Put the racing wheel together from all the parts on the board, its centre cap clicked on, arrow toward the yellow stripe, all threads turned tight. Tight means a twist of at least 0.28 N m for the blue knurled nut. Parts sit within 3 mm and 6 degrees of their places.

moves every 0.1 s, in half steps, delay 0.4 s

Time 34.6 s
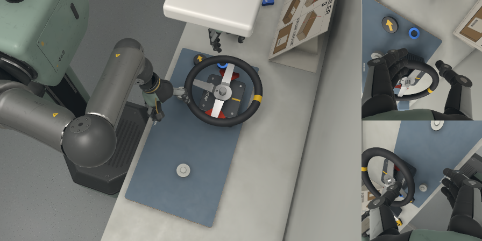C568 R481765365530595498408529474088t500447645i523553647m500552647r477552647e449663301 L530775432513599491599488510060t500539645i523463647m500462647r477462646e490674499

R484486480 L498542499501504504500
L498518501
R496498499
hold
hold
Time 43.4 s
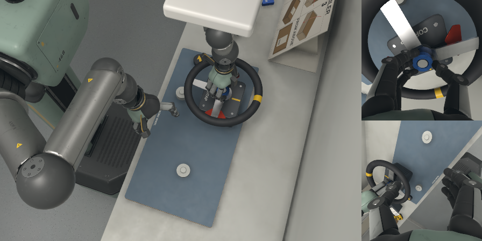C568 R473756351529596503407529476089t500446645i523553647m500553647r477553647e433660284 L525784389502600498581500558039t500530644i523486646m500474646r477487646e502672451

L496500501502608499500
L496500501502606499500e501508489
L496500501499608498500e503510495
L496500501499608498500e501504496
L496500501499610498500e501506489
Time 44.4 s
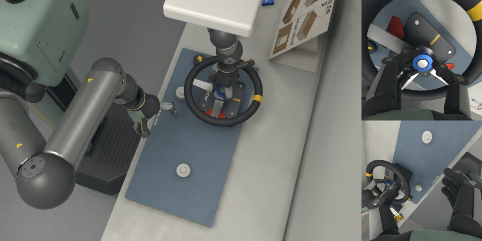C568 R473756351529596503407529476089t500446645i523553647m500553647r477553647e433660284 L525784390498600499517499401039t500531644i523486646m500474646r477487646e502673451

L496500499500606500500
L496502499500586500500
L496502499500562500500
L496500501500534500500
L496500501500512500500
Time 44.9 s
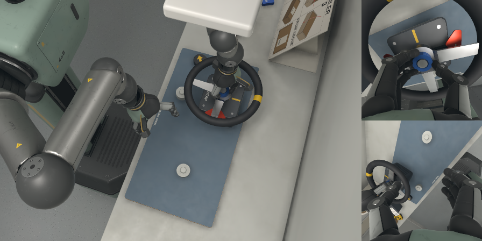C568 R473756351529596503407529476089t500446645i523553647m500553647r477553647e433660284 L526784389498600502426500433039t500530644i523486646m500474646r477487646e501672447

hold
hold
Lt500487497i500506498m500507498r500505498
L496496501t500499500i500501500m500501500r500501500
L496492501t500501500i500499500m500499500r500499500
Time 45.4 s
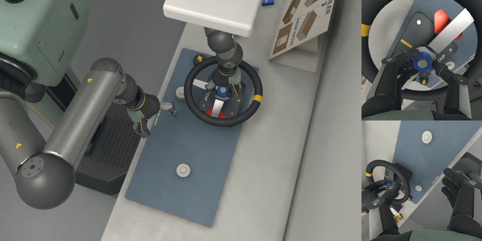C568 R473756351529596503407529476089t500446645i523553647m500553647r477553647e433660284 L526784389499600503403500476039t500530644i523486646m500474646r477487646e500668444

L496488501500496500500
L496484501499476498500t500501500i500500499
L496482501498452499500i500500499m500500499r500500499
L496488501498424499500t500505500i500496500m500496500r500496500
L499496502499404498500t500508500i500489500m500492500r500488500
L501500502501394498500t500506500i500486500m500494500r500486500
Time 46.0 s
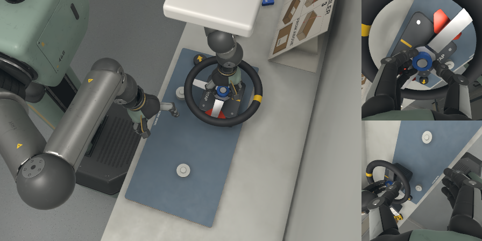C568 R473756351529596503407529476089t500446645i523553647m500553647r477553647e433660284 L526783389499600503403500475043t500532645i523484647m500472646r477484647e500668445

L501500502501392498500i500487500m500497500r500487500
L498498501501390498500t500500501m500500501
L498498501501390498500t500499500
L498498501502392499500t500498500i500498500
L498498501500392500500t500497500e503522497
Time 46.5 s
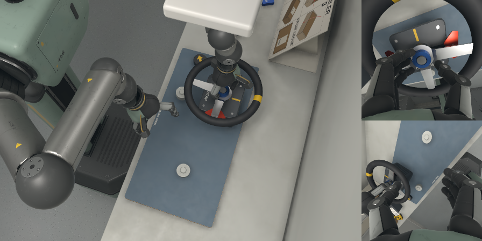C568 R473756351529596503407529476089t500446645i523553647m500553647r477553647e433660284 L525781389500600502444501417054t500538645i523475647m500466646r477475646e501672449

L498498501500392500500
L498498501501392502500e502510499
L499500502501392502500
L498498501498392501500e502512508
L499500502498392501500e500504508
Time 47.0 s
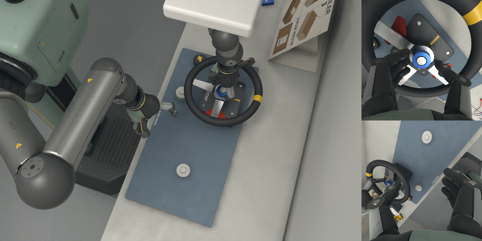C568 R473756351529596503407529476089t500446645i523553647m500553647r477553647e433660284 L525781389499600503542503410053t500537645i523467647m500466647r477467646e503679451

L499496502498392501500
L496498501499390502500e500502508
L498500501499392502500
L499498502500392500500e500502508
L497498503500390500500e500500508
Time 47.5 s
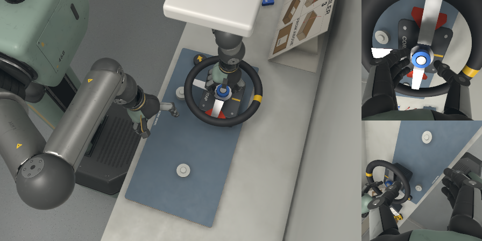C568 R473756351529596503407529476089t500446645i523553647m500553647r477553647e433660284 L526781389496600500599504488052t500535645i523467647m500466647r477467646e504682453

L498496501498392501500
L498498501499392502500e501506504
L497500503499390502500e500502500
L496498501498392501500
L496498501498392501500e500502500
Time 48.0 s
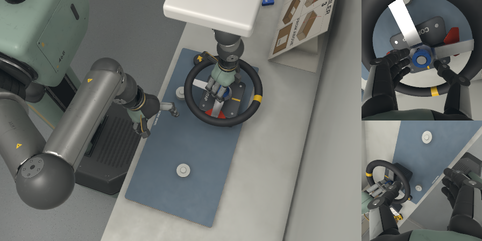C568 R473756351529596503407529476089t500446645i523553647m500553647r477553647e433660284 L525781389498600497561504579052t500535645i523467647m500466647r477467646e504682457

L498500501499390502500e500496492
L498500499498392501500e500496485
L496504501498396501500
L498506501498414501500e502514491
L499510502501438502500
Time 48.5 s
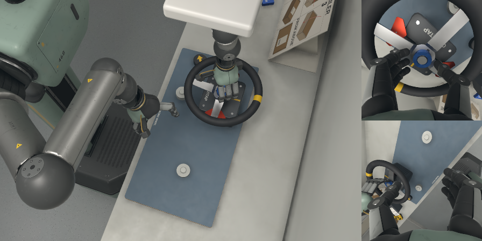C568 R473756351529596503407529476089t500446645i523553647m500553647r477553647e433660284 L525781389502600496465504594052t500535645i523467647m500466647r477467646e504684459

L498504501500466500500
L498500501
hold
hold
hold
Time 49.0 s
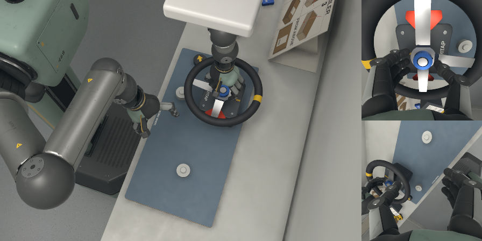C568 R473756351529596503407529476089t500446645i523553647m500553647r477553647e433660284 L525783389504600498407504536051t500535645i523467647m500466647r477467646e504685457

hold
L497500503
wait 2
L499500502
hold
Lt500499500i500502500m500502500r500501500
L497504503t500495500i500505500m500506500r500505500
L497508503t500492500i500508500m500509500r500508500
Lt500489500i500510500m500511499r500510500
L498508501500504500500t500501500i500511500m500504500r500511500
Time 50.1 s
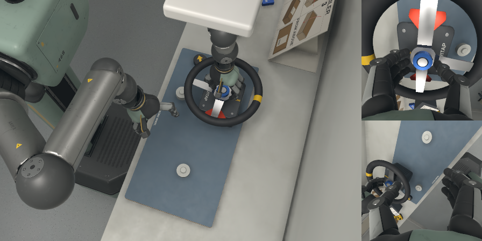C568 R473756351529596503407529476089t500446645i523553647m500553647r477553647e433660284 L525783389504600498405504531051t500535645i523467647m500466647r477467646e504686457

L498502501500522500500t500493498i500502499m500506498r500501499
L498502501499546498500t500483495i500504498m500511497r500503498
L498500501499576498500t500476491i500506496m500515495r500506497
L498500501499598498500t500477492i500506498e498478499
L500500500499608498500t500476492i500508498m500521495r500507499
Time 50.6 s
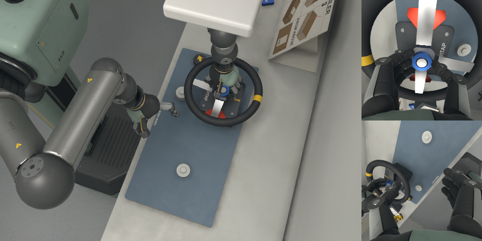C568 R473756351529596503407529476089t500446645i523553647m500553647r477553647e433660284 L525784390504600499406504533040t500530645i523478647m500472647r477477646e504686457

L499498498501610498500t500477492
L499498496501610498500t500478492e497478482
L497500497500610500500m500522494r500506498
L495500497500610500500e496476476
L495500497501610498500
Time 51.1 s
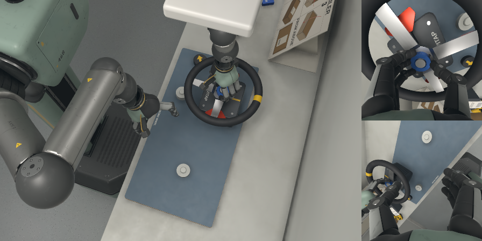C568 R473756352529596503407529476089t500446645i523553647m500553647r477553647e433660284 L525784390502600496451504587038t500526644i523480645m500470647r477481644e504683458

L493500498501610498500
L491500498502610499500e497490476
L492500500502610499500e499496480
L492500500502610499500e499502482
L490500501502610499500e500504484
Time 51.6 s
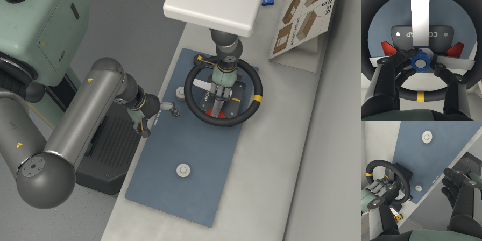C568 R473756351529596503407529476089t500446645i523553647m500553647r477553647e433660284 L526784390498600496548504588038t500526644i523481645m500470647r477482645e503676454

L490500503502610499500e499502482
L490502503502610499500e500504485
L491502505502610499500e500502484
L491500507502610499500i500505499m500520495r500504499e499500490
L493500506502610499500e500504494
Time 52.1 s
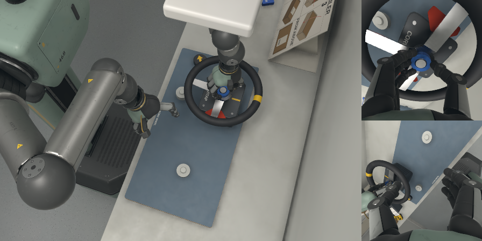C568 R473757351529596503407529476089t500446645i523553647m500553647r477553647e433660284 L526784389496600500600504505038t500527644i523482645m500471647r477482645e502674450

L493502506502610499500e500504494
L494502508501610498500e499498496
L494502508499610498500e499496496
L496502507502610499500e501502502
L496502507502610499500e501504504
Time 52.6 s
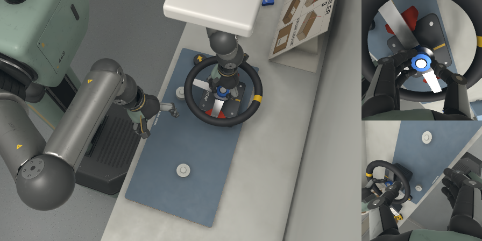C568 R473756351529596503407529476089t500446645i523553647m500553647r477553647e433660284 L525784389498600503556504417038t500527644i523482645m500472647r477483644e502674447

L498502507502610499500e502506508
L498502507500610500500
L498502507499606498500
L500500506501586498500
L500500506502564499500
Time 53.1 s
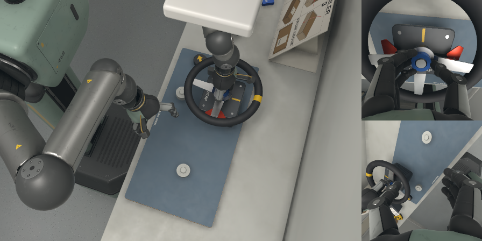C568 R473757351529596503407529476089t500446645i523553647m500553647r477553647e433660284 L525784389502600504459504409038t500527644i523482645m500471647r477483644e501673447

L500502506500534500500
hold
L499500504500502500500
hold
Lt500482494i500504498m500516496
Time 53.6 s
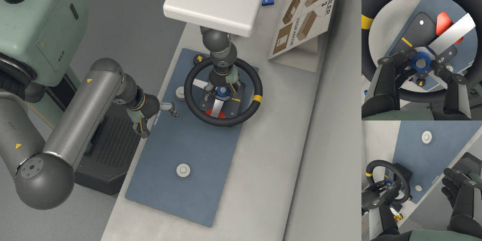C568 R473756351529596503407529476089t500446645i523553647m500553647r477553647e433660284 L525784389504600501404505471038t500527644i523482645m500471647r477483645e500669447

L499498504t500494498i500501499m500506499r500501499
L499496504t500501500i500499500m500499500r500499500
L501492504
L499486504500496500500i500499500r500499500
L499484504500476500500t500500499i500499500m500499500r500499500
L499486502500452500500t500502500i500497500m500497500r500497500
L498494501500424500500t500507500i500491501m500494500r500490501
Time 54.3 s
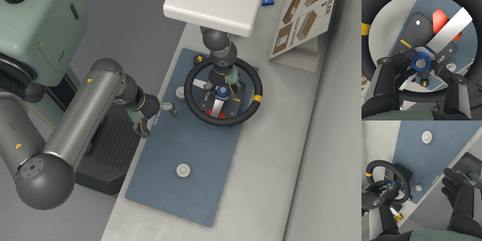C568 R473756351529596503407529476089t500446645i523553647m500553647r477553647e433660284 L525784389504600501403504476040t500528644i523481645m500470647r477482645e500669447

L500498500498404501500t500506501i500488501m500496500r500488502
L500500500498394501500m500498500r500490502
L500498500500392500500m500501500r500494501
L498498501500392500500i500497500r500497500
L498498501498390501500r500498500
